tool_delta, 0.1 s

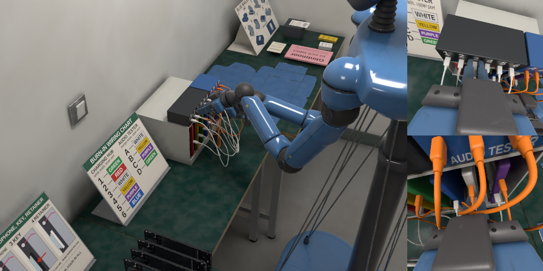R 49 1279 1780, -73 59 34, 42 0 91, 11. L -13 1157 1644, -73 60 33, 41 0 91, 12. Base. Camera 1395, 0 62 79, 100 1 0

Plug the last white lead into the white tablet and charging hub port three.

R501500501500501500515 L501500502499501500515 B500500500
